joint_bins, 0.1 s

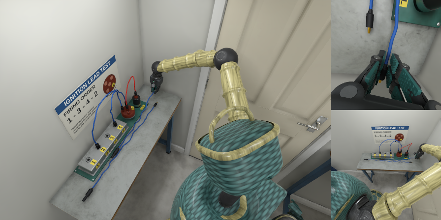R joints 119 32 29 78 -55 -49 -85, 913 -370 77, 15 0 -99, 94 30 15, 14. Torso joints 670. Base. Camera 31 272 1129, 49 -42 -76, -62 -78 3

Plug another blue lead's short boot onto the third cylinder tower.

137 127 121 142 123 147 155 0 127 128 128 128
